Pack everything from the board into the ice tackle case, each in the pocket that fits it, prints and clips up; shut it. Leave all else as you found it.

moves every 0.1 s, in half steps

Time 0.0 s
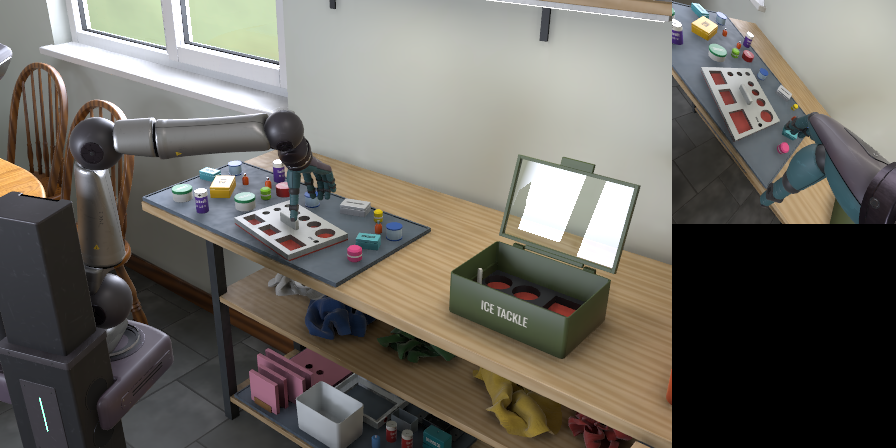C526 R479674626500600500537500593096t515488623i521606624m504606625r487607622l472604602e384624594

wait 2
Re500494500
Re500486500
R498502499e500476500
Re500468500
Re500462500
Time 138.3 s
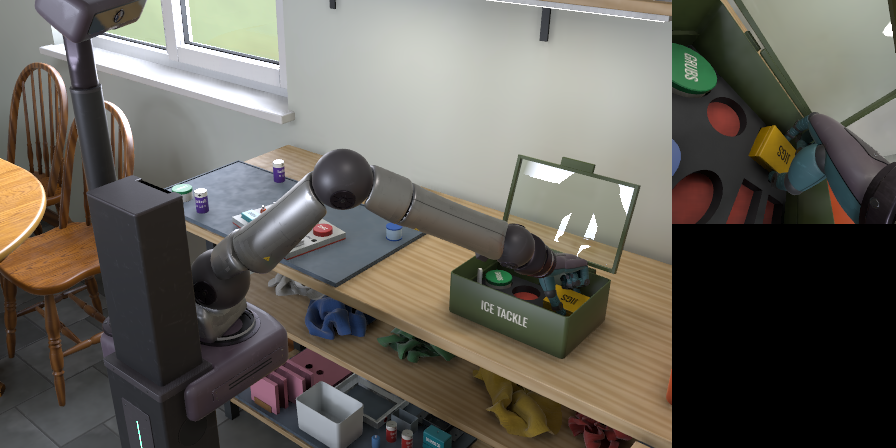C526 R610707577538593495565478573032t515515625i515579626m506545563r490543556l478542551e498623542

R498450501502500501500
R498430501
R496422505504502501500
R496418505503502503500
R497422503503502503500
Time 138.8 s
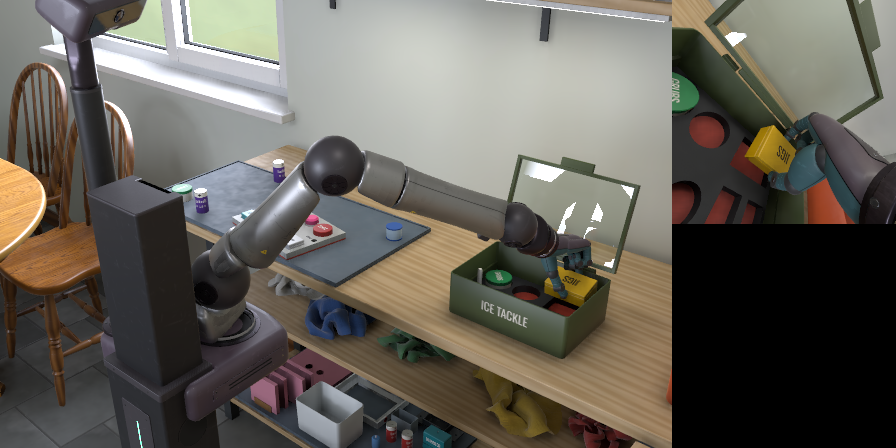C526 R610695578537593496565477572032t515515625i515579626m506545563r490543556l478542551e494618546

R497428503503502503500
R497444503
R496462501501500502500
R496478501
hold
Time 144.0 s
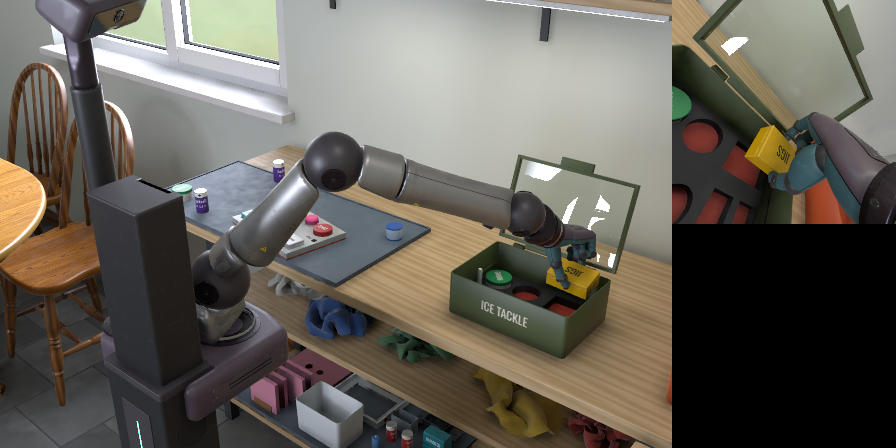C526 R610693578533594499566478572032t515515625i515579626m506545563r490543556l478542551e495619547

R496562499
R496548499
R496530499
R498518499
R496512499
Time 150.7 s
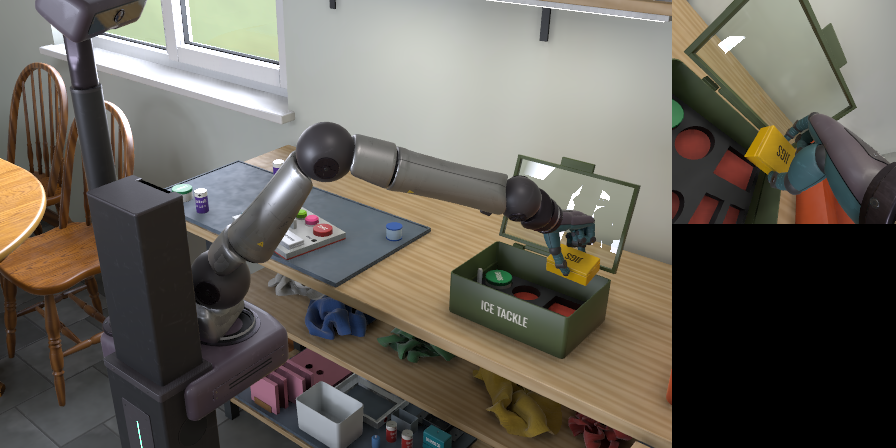C526 R610683579535594497566477571032t515515625i515579626m506545563r490543556l478542551e492615550

hold
hold
hold
hold
R501508498501498502500
R502522494503496505500
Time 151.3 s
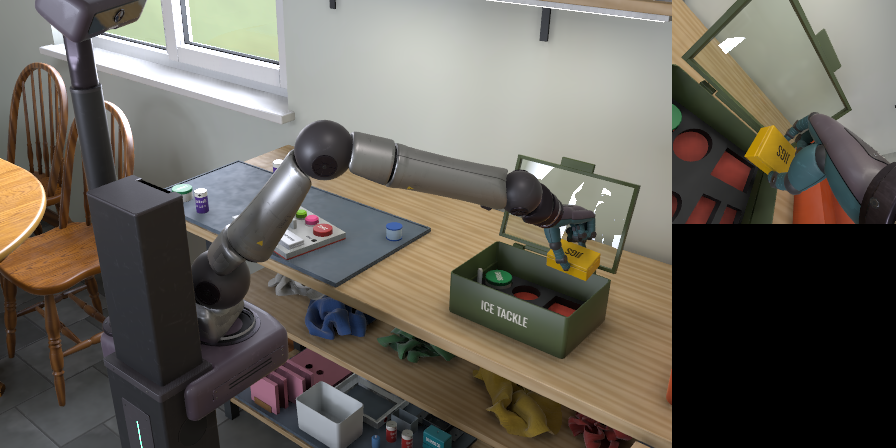C526 R610682579535594497566477571032t515515625i515579626m506545563r490543556l478542551e491614551

R504546495
R501566496503498505500
R498580499
R496582499
R496570499
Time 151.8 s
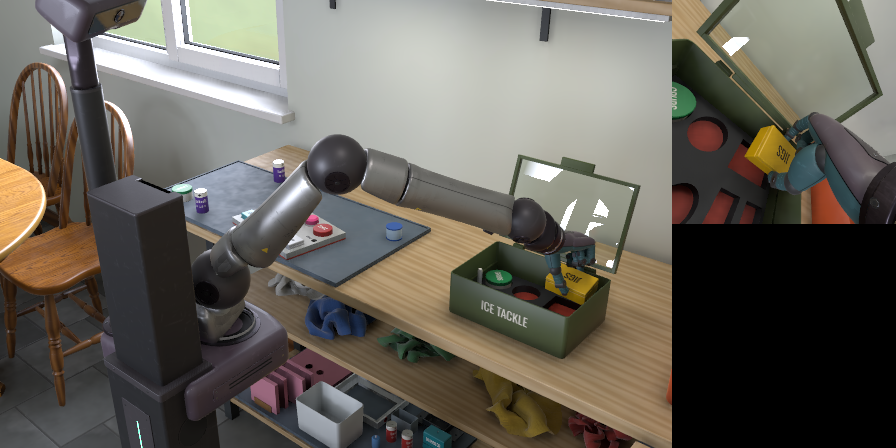C526 R610697578532595499566479572032t515515625i515579626m506545563r490543556l478542551e496619548

R496552499
R496534501
R496520499
R498512499
R498508499
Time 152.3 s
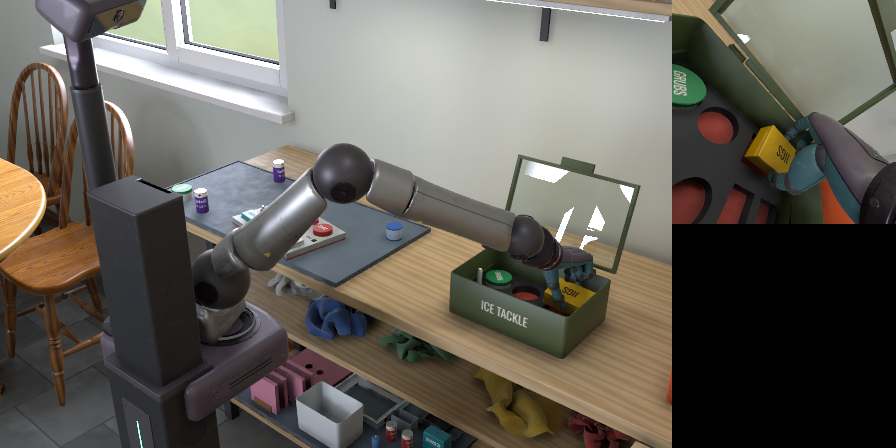C526 R610704578532595499566479572032t515515625i515579626m506545563r490543556l478542551e498622545

R498506493
R498504487499500498500
R497508489497500495500
R497510497495500494500
R494512505494502492500
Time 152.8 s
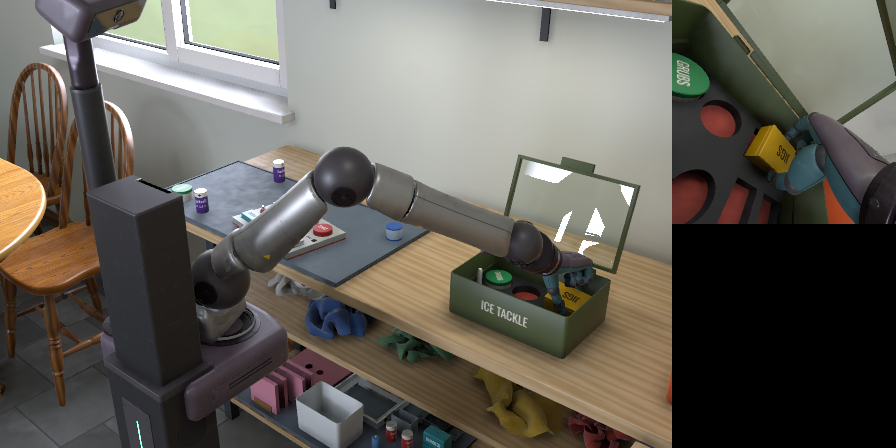C526 R610706577534594498565478572032t516515625i515579626m506545563r490543556l478542551e499623543

R495512509492502491500
hold
hold
R498498501499500498500
hold
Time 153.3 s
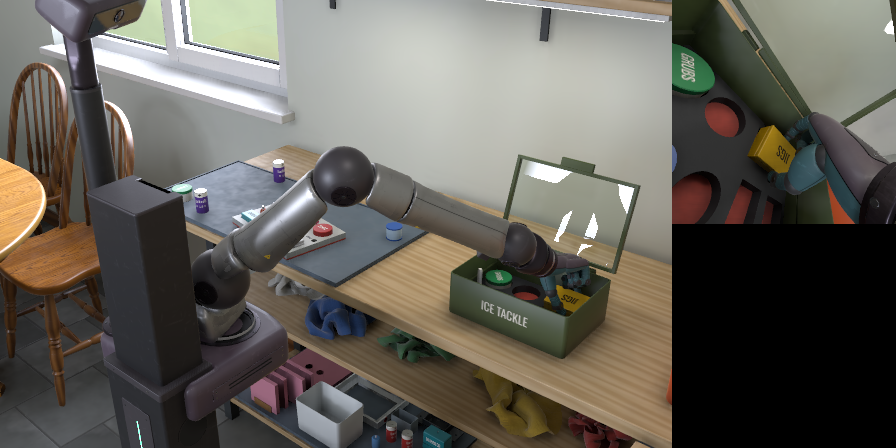C526 R610707577537593494565478573032t516515625i515579626m506545563r490543556l478542551e499623543

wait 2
R498500501t500508499i500492499
Rt500501500i500500501
Rt500498500i500502500
R498498499t500496500i500504500
R498494499i500504499
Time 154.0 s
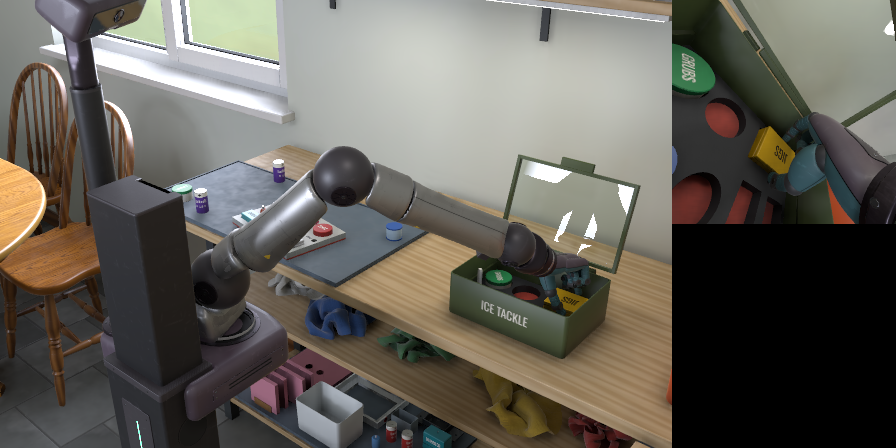C526 R610707578537593494565478573036t515512624i515582626m506545563r490543556l478542551e499623543

R498486499t501496500
R496466499i500501500e488482519
R496442499500500500500t500505500i500495500m500498511r501498510l501497509e482472528
R495408503501498502500
R494376507502498507500i500495500r500498509
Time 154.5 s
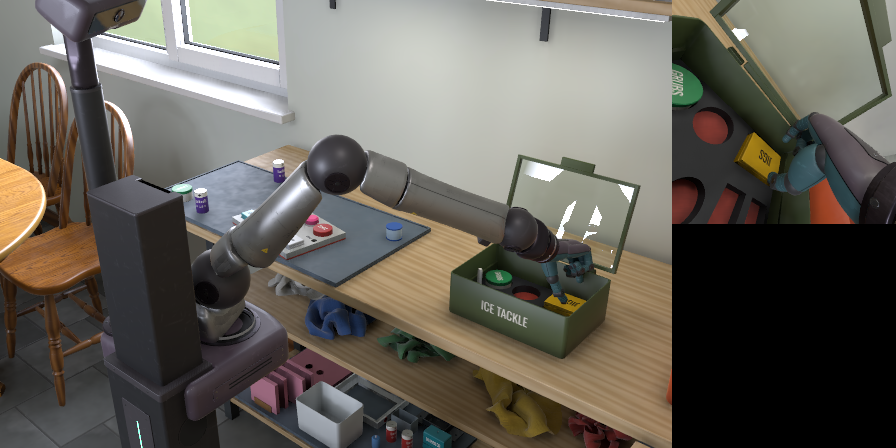C526 R610697578537593495565478573032t515514625i515580625m506543573r490540564l479539558e496619547

R484352518504496514500t500499500i500499500
R469342535507492519500t500503500i500495500r499500500
R445356561509490526500t500502500i500498500r500500501
R423380586511488528500t500505500i500495500r500500499
R404424610510488532500t500501500i500501500r500500501
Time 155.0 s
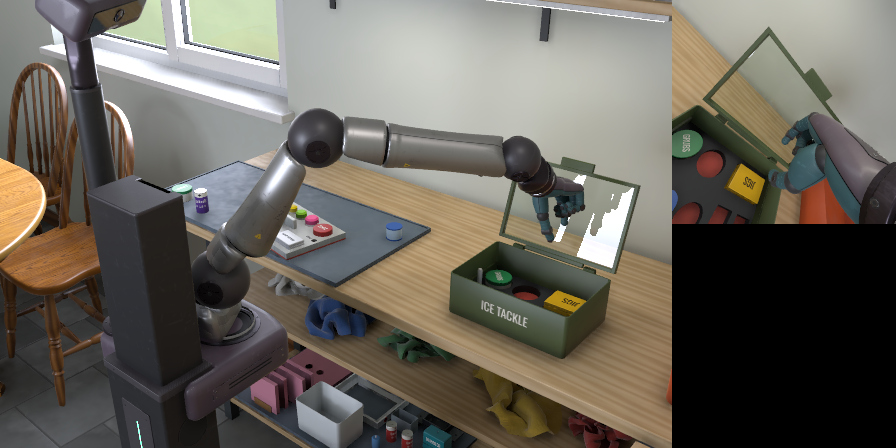C526 R603671587524597501564483575028t515517625i515576625m506543574r490540566l479539560e488611557

R393460625510488532500i500501500
R387492632510488530500
R385508633512488531500
R385514633512488531500
R385516633512488531500
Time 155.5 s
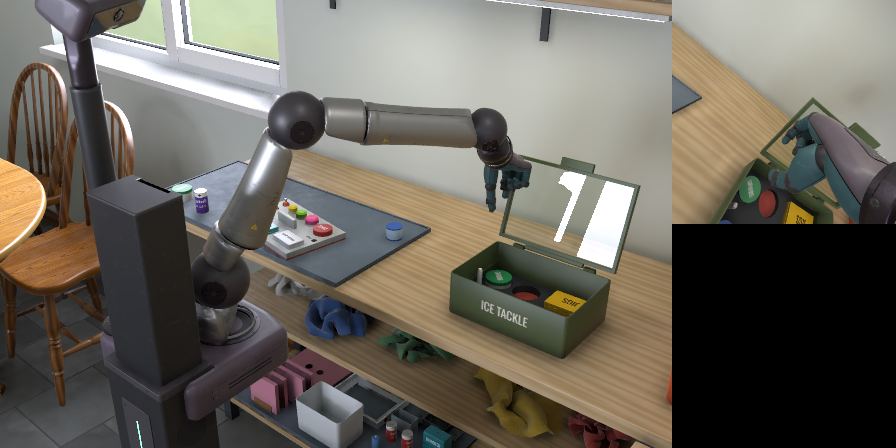C526 R577668617500599511559491580028t515517625i515577625m506543574r490540567l479539560e480605564

R385516633512488531500
R385516633512486531500
R385518633511486532500
R386518634511486532500
R386518634511488532500
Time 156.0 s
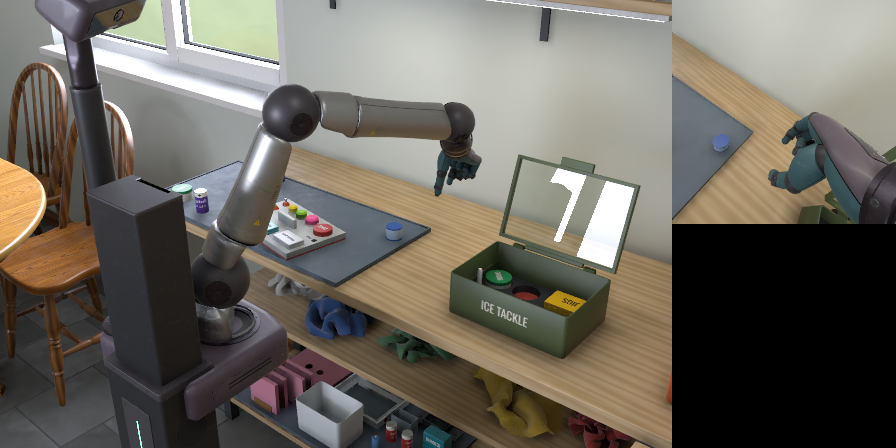C526 R553672645477596517553497585028t515517625i515577625m506543574r490540567l479539560e477604570

R386518634513488533500
R385518633513488533500
R385520633513486533500
R386518634511486532500
R386520634511486532500
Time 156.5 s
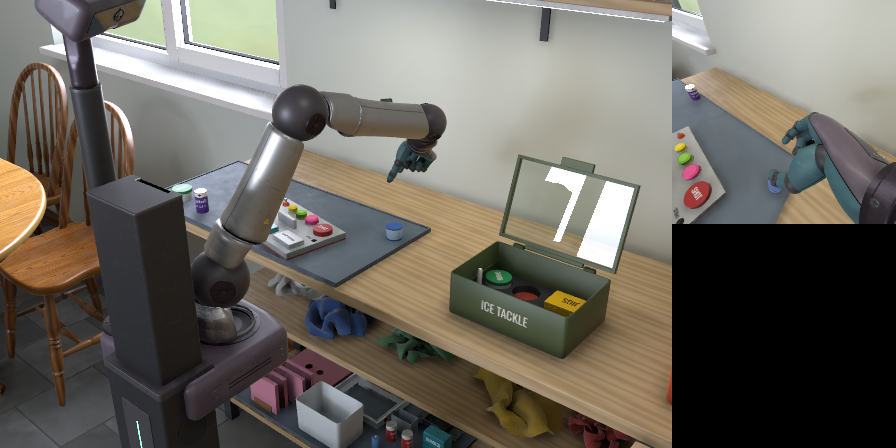C526 R529675673453586522545502589028t515517625i515577625m506543574r490540567l479539560e481607577

R386518634512488531500
R385520633514488531500
R385520633514488531500
R385520633512488531500
R386520634512488531500
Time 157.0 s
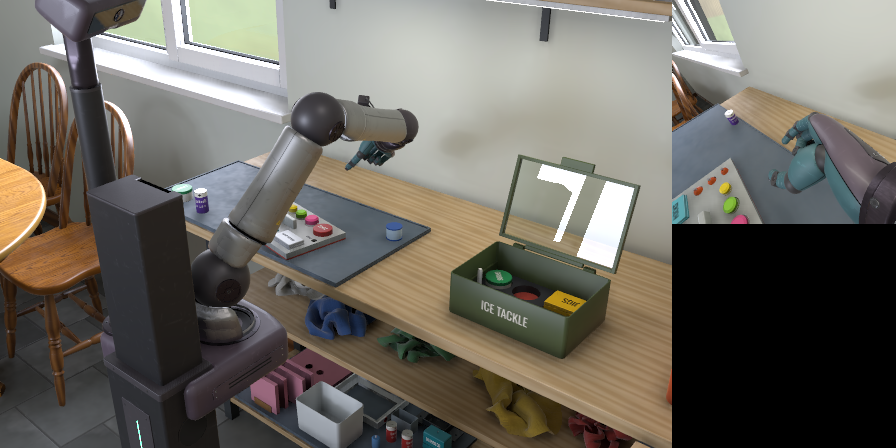C526 R505679702434571523536503593028t515517625i515577625m506543574r490540567l479539560e488614590

R385520633511490528500
R385520633511490528500
R384520635511490526500
R384520635511490526500
R386522636510492524500
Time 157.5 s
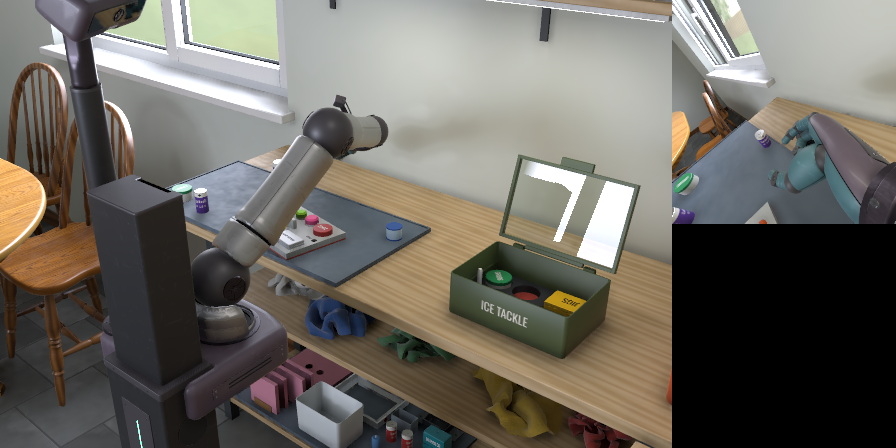C526 R480683730419555522527502596028t515517625i515577625m506543574r490540567l479539560e492628609

R385524633508494521500
R388528630507494519500
R398536616508494517500
R413546600508496517500
R437556573508496515500
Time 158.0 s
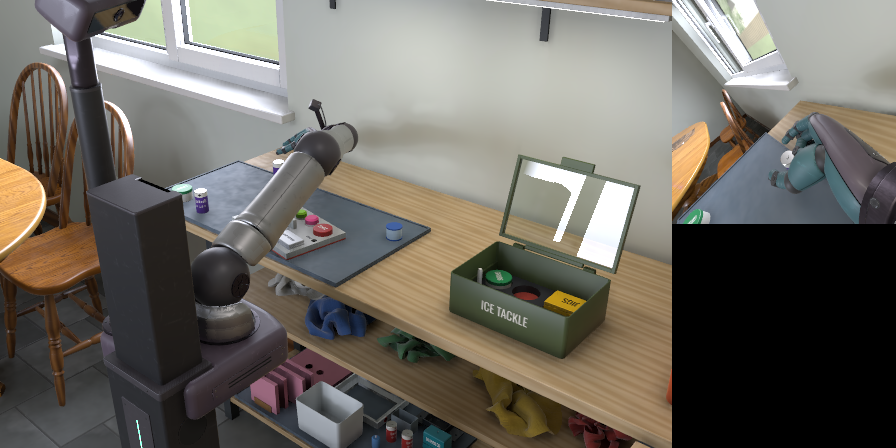C526 R460689754412544519522501597028t515517625i515577625m506543574r490540567l479539560e486647631

R459558549506498514500
R480550526
R491536510503500505500
R499520502
hold
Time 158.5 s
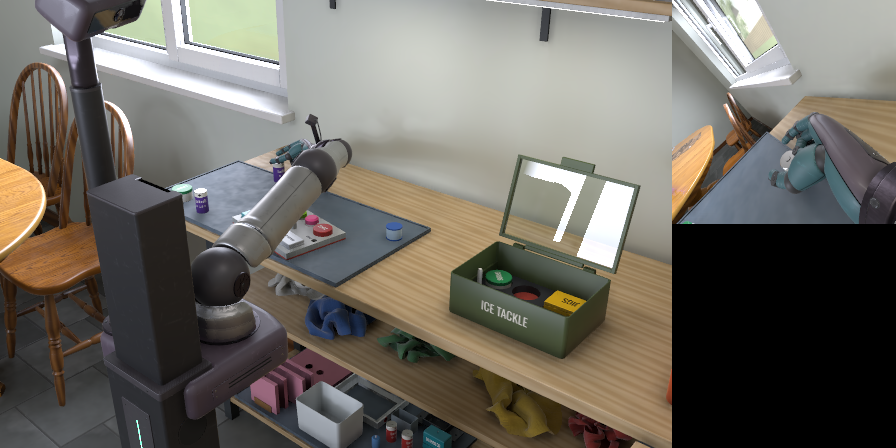C526 R455698761409538519521500598028t515517625i515577625m506543574r490540567l479539560e484660638

R501502496
hold
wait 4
R502498494
hold
hold
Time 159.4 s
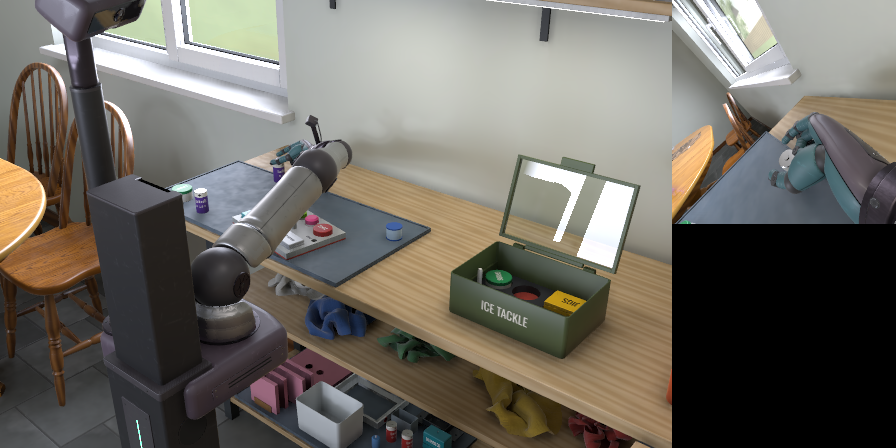C526 R455699760409538519521500598028t515517625i515577625m506543574r490540567l479539560e484660638

hold
hold
R507512498i500499500
R513526499t500501500
R513536499t500506499i500495499m500500499r500500499l500500499
R506536500t500503500i500497500m500500501l501500500
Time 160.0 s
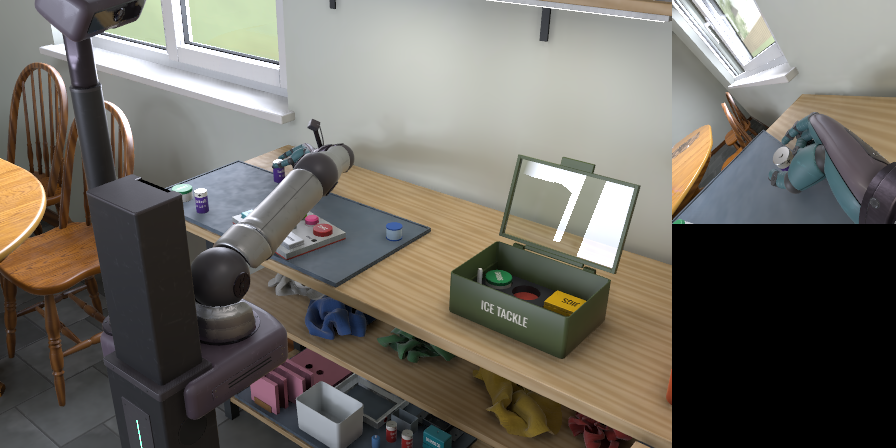C526 R456702760409538519521500598027t515517625i515576625m506543574r490540567l479539560e485663639

R501528496t500506499i500494499m500501500l500500499
R499520496t500503500i500497500m500500501l500500501
R499510496t500503500i500496500
R501506498t500503501
R501504498t500503500i500497500
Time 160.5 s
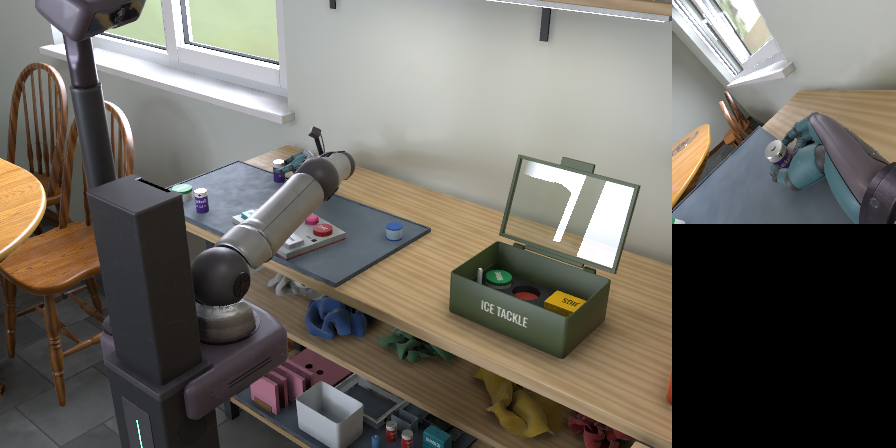C526 R457707761409538520521500598018t515524624i515571625m506543574r490540566l478539560e485665639

Rt500504500i500496500
Rt500501500i500501500
Rt500508498i501494499m500500499l501500499
Rt500515496i501486497m500500497r500500497l501500497
Rt501521494i502481495
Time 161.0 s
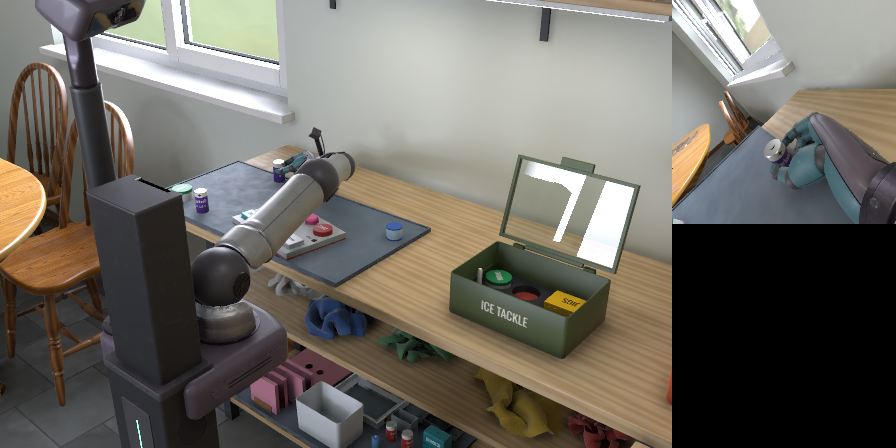C526 R457708761409538519521500598015t516526624i516569625m506543573r490540565l479539559e485666639

Rt501519495m500500497r500500497
R499496496t501520494i503481494m500500497r500500497l501501497
R499492496m500500497
R499484496m500500497r500500497
R502466494498502499500m500500497r500501497l500500498
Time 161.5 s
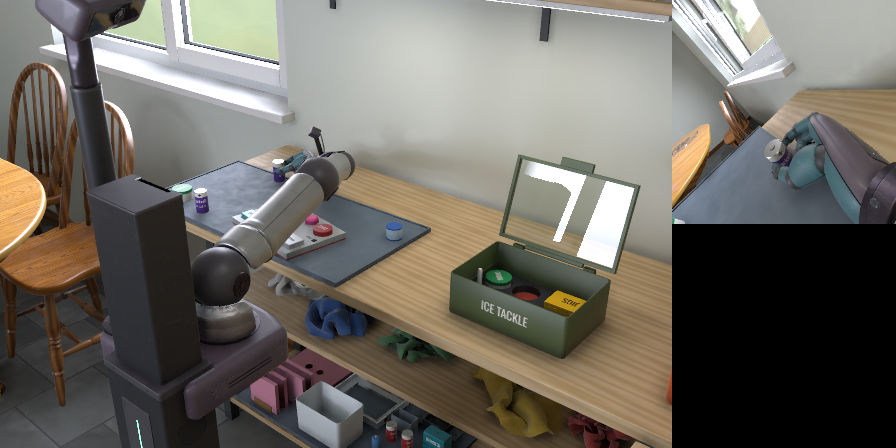C526 R457707761409538519521500598014t514527624i516569625m506543568r490540560l479540555e485665639

R509448484494506498500
R530430454487514494500t503519495m500500497r500501497l500500498
R557426419482522491500
R581434386479526488500
R595452365476526489500m500501498r500501499l500501499e519356383
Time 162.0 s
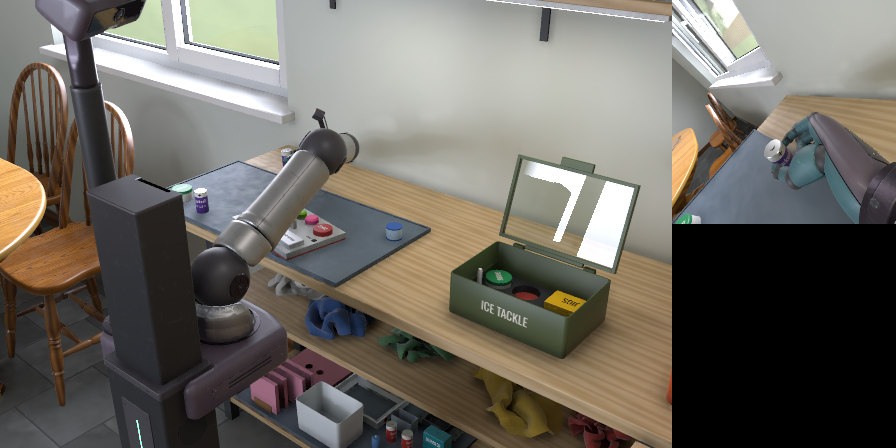C526 R466694748414544526533509594014t514527624i516569625m506543565r490541557l479540552e489645627

R600466356476526489500e505370383
R601476352474528488500e487382388
R601480350473530486500t504519494m500501499r499501499l500501499
R601482350469532485500
R603480351467534484500
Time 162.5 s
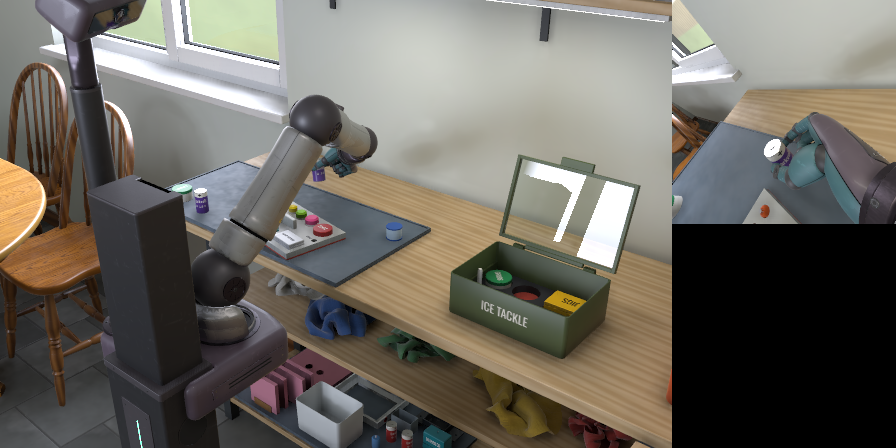C526 R487690718426558534554522581015t516527624i516569625m506545563r490542556l478542551e486619604

R603480353465536484500
R603480353465538484500
R601480352465540484500
R601480352463540483500
R600478354461542483500
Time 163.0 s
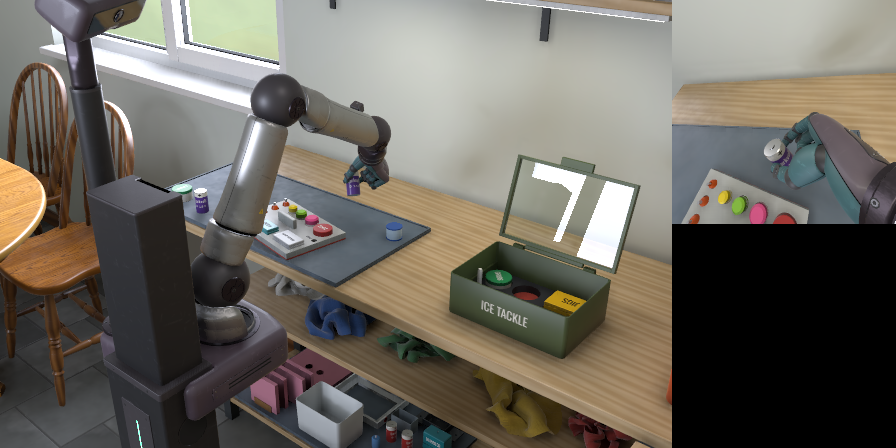C526 R509687688443574537577531556015t516527624i516569625m506545563r489542556l478542551e470605589

R602478357459542482500
R602480357460542480500
R602480357460542480500
R602480357460544480500
R602480357459544482500
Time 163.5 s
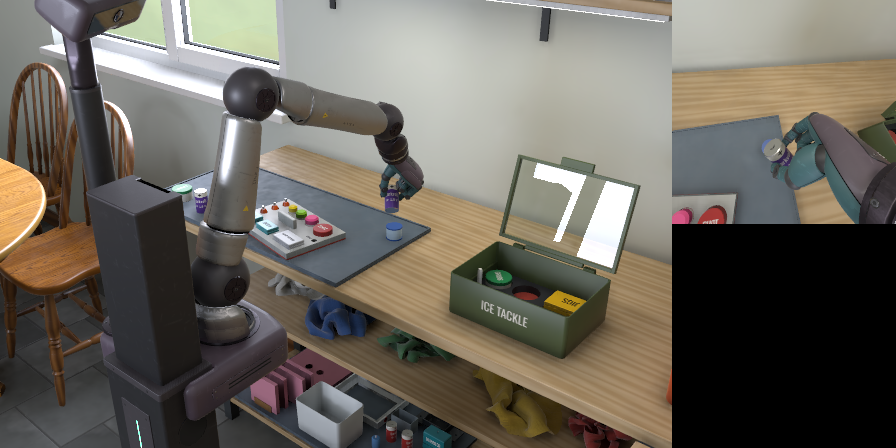C526 R528685661462588530592531524015t516527624i516569625m506545563r489542556l478542551e459600583

R601480358459544482500
R603482359460544480500
R603482359460542480500
R603482359462542481500
R603482359461542483500
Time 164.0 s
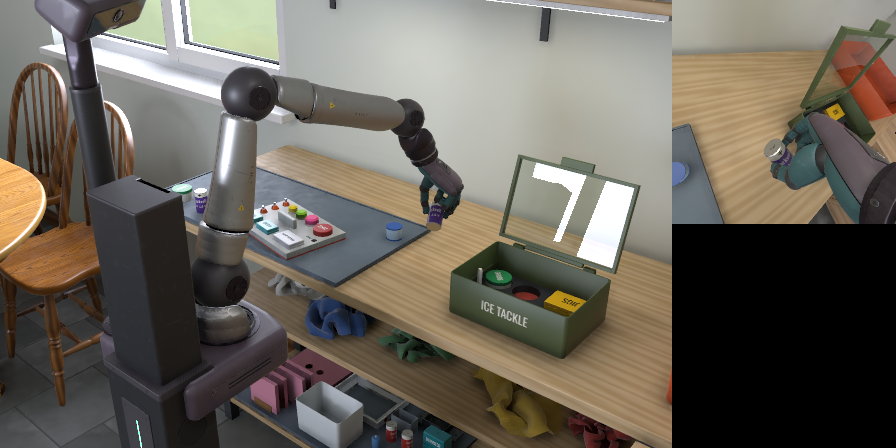C526 R552682628482598511597519484015t516527624i516569625m506545563r489542556l478542551e458600584

R605482360461542483500
R605484360463540483500
R605484360464538481500
R605484360466536482500
R605484360467534484500
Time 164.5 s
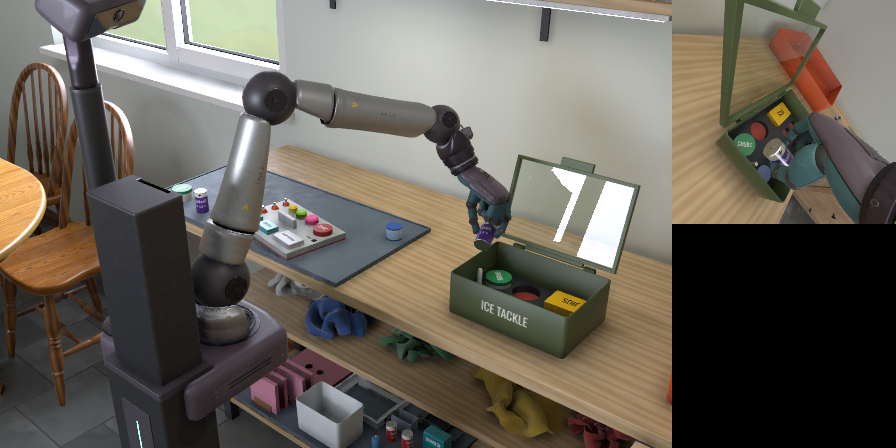C526 R572679601493599492590503457015t517527624i516569625m506545563r489542556l478542551e466604591

R605484360469532485500
R603490359472530488500
R599496364477526487500
R592508377478524490500t501519495r500501500
R579520394478522490500
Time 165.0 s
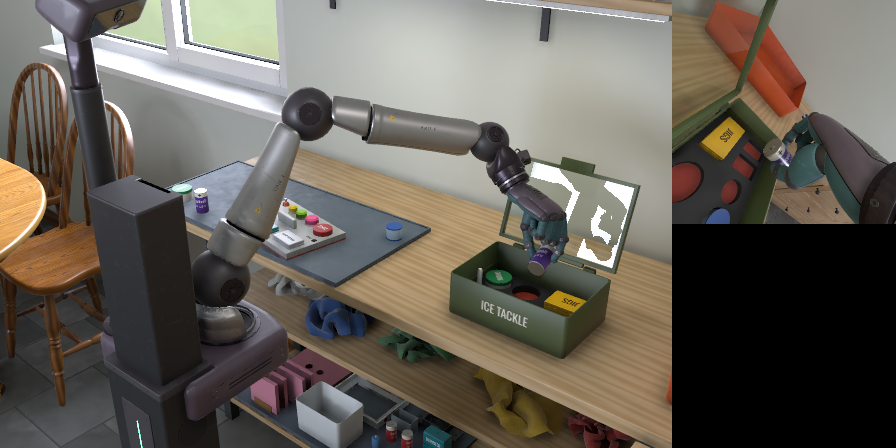C526 R595678570498596473578485439015t517527624i516568625m506545563r490543556l478542551e483613595

R558536423480520490500
R538546448482518491500
R518544474
R505534489
R501518498499502498500
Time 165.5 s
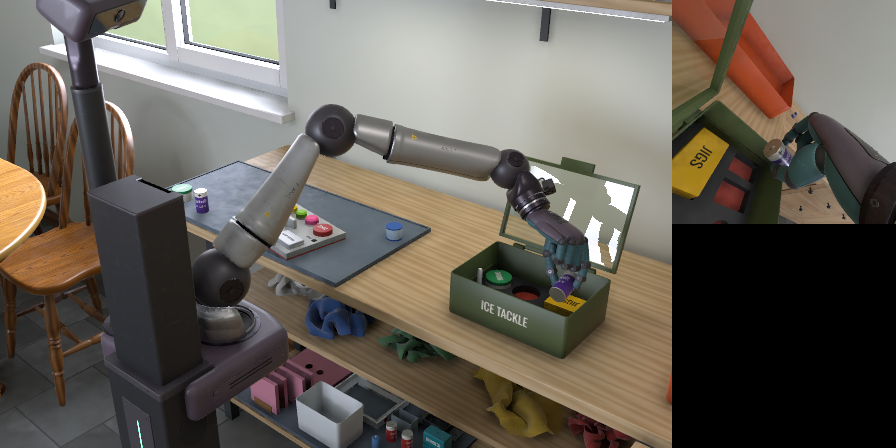C526 R601686561499593464571476433015t517527624i516568625m506545563r490543556l478542551e494623599

R498508499
hold
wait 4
R496498501
hold
Rt500519494i502481494
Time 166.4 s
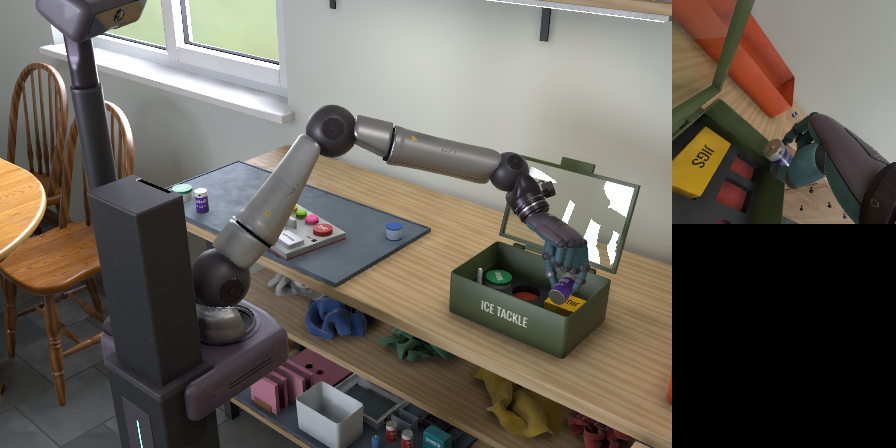C526 R601687561499593464570475433015t517527624i516568625m506545563r490543556l478542551e494623600

hold
hold
R493500502499500489500
R489506503497502480500
R489522503498502479500
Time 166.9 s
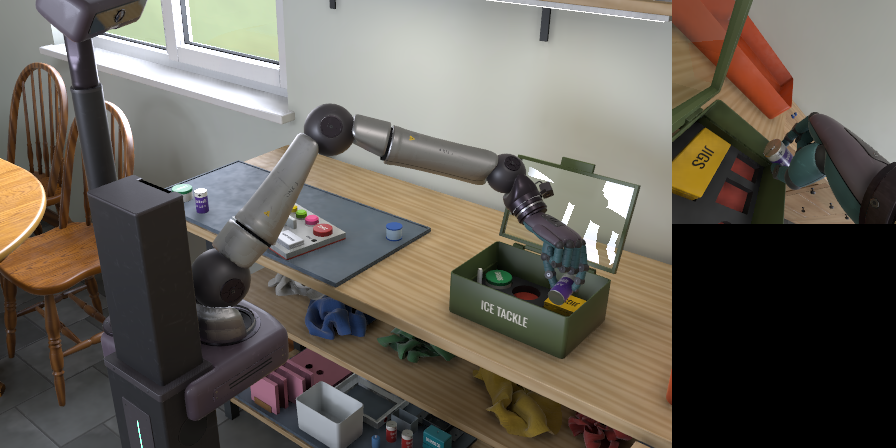C526 R601687561501593464570473433015t516527624i515568625m506545563r490543556l478542551e492623601

R491540502498502485500
R494562498
R496572499e516526517
R497568497
R498554499
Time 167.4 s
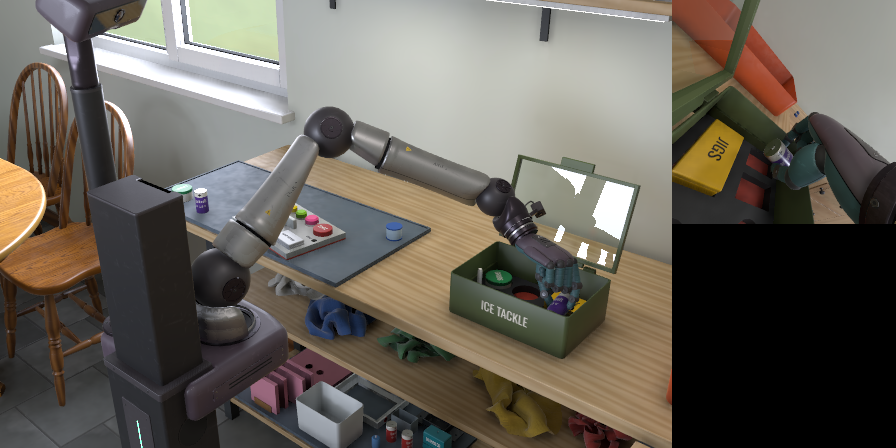C526 R600698561509592463566467433015t516527624i515568625m506545563r490543556l478542551e493627606

R498536499
R498522501
R498518499
R498520499
R497516497
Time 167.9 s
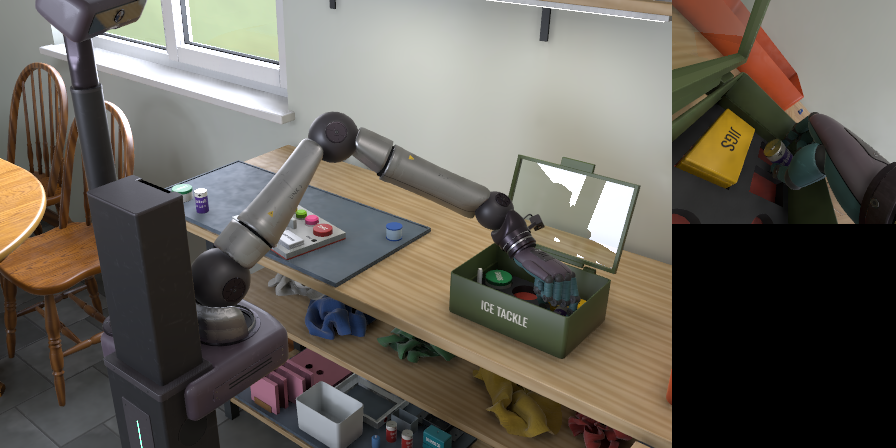C526 R600706561509592463566467433015t516527624i515568625m506545563r490543556l478542551e495630608

R495508496
R493502494498500501500
R495500496494500505500
R496502499492500506500
R498504499491500508500
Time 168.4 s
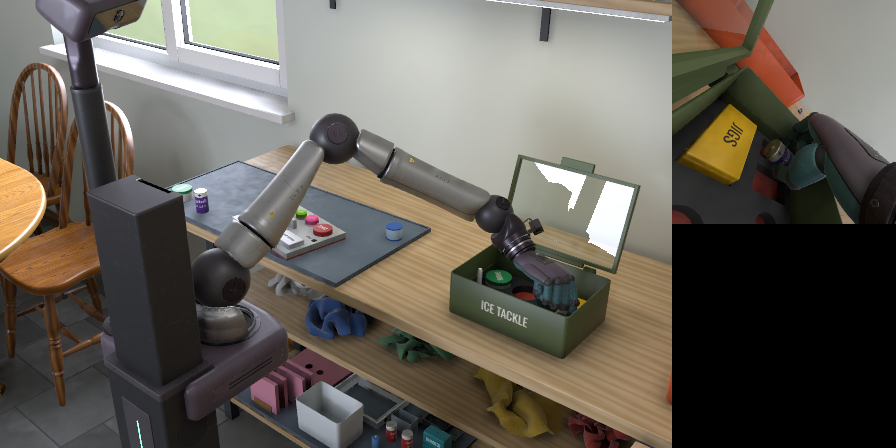C526 R600707561508592461567467434015t515527624i515568625m506545563r490543556l478542551e495631608

R498502499
hold
hold
hold
R498500499
Rt501514497i502485496
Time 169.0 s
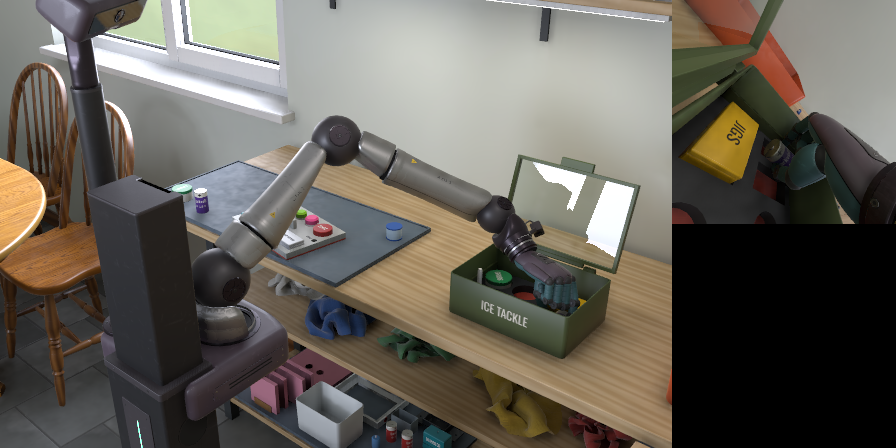C526 R600707561505591458568466435015t515527624i516569625m506545563r490543556l478542551e496632609

R498502499t500505499i500495499
Rt500499500i500501500
Rt500497500i500503500
R498498499t500497500i500503500
R498492499
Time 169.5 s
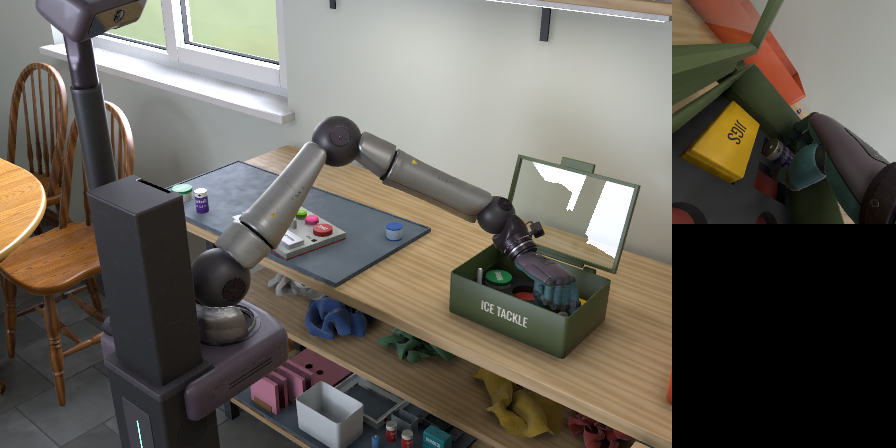C526 R600708561505591458568467435019t515524624i516572625m506545563r490543556l478542551e496632609

R500484500t500498500
R498466499
R496448501500498500500t500494500i500504500m500499504r500499502l500499501
R488424505505492504500t500494500i500503500m500499506r500500504l501498505
R474412518510486509500i500503500r500499504l500499504
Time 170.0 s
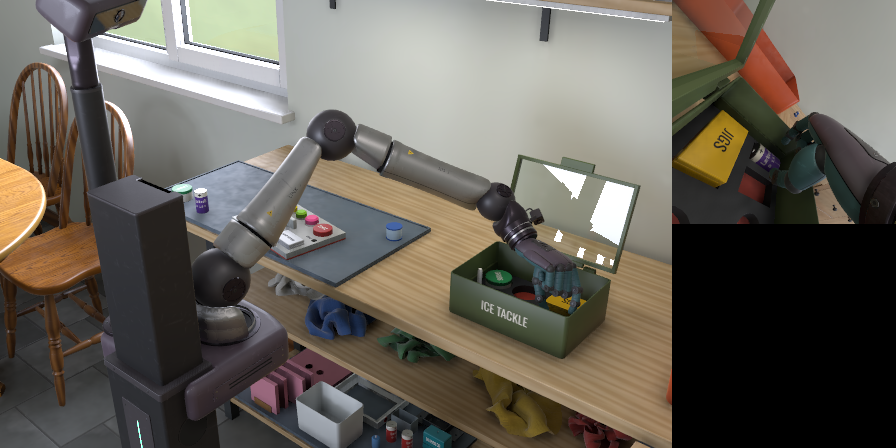C526 R599699562505591460570468436027t515518624i515576625m506544567r490542559l478540554e494628607

R442416542516478515500m500500506r500498506l501499503
R408434567519472520500m500500506r500498505l500500502
R380456590521470521500r500499504
R367474601521470521500l500500502
R362488604523468521500r500500502
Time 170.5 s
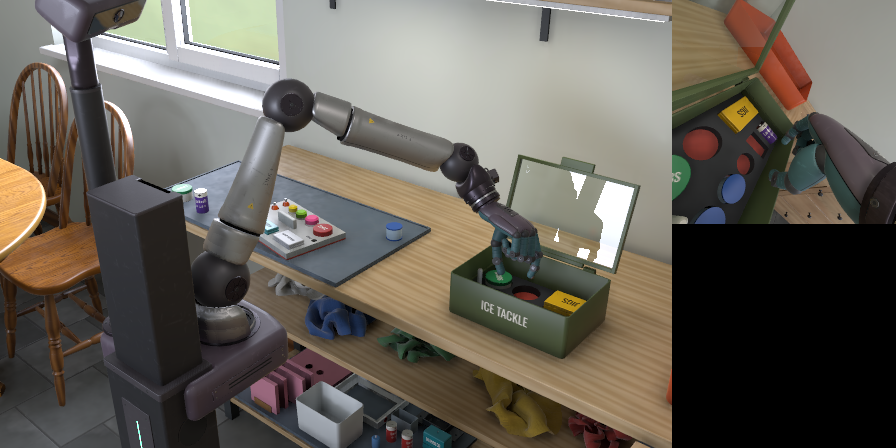C526 R579688578499596473584486448028t515517624i515576625m506544574r490541565l478540557e474610598

R362494604526464524500l501500502
R362498602528460527500
R362498602529458529500
R362500602531456530500l500500501
R362500604533456530500
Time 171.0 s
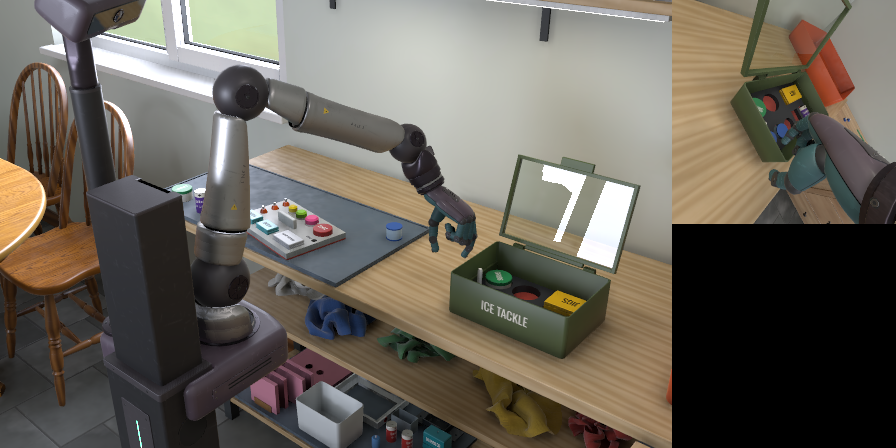C526 R550688600487599490596511474028t515517624i515577625m506544574r490540566l478540559e455599584

R364500604534454533500
R364498604536452533500l501499501
R366498605536450535500
R366500605538450536500
R366500605538450536500
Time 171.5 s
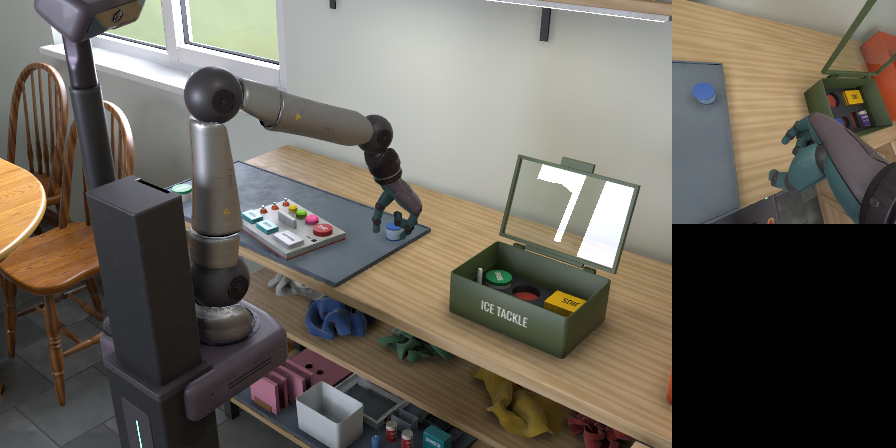C526 R524687620467594504594533509028t515517624i515577625m506544574r490540566l479539560e444596572

R368502605538450534500
R368502605538450534500
R370502606538448534500
R370502606538448536500
R369502608538448536500
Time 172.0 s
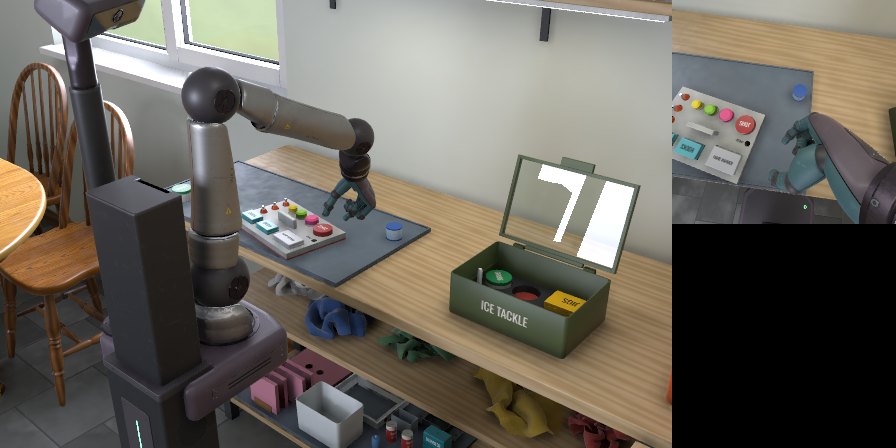C526 R493687645441580511571545554028t515517624i515577625m506544574r490540566l479539560e443596571

R367502609538450536500
R365502609538450536500
R365504609538452536500
R366504611536452535500
R366504611534454533500
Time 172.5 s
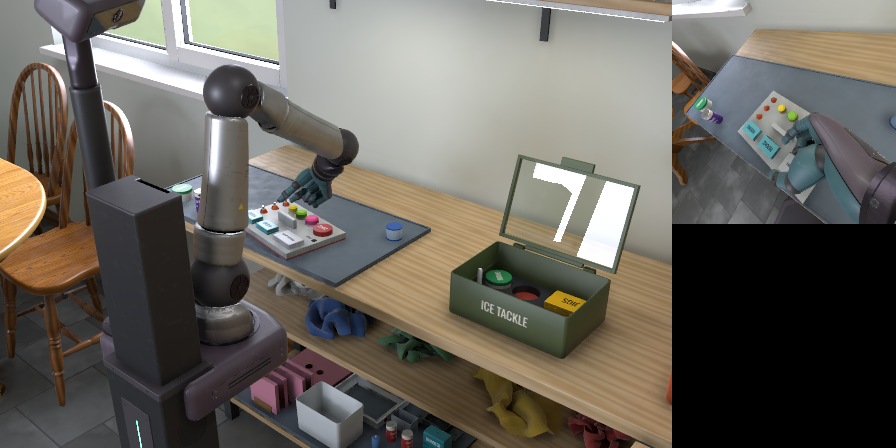C526 R468687665422563504538541583028t515517624i515577625m506544574r490540566l479539560e451598581

R363502613534456533500
R364502611533458530500
R362502612531458530500
R363502613530462527500
R362504612528464527500
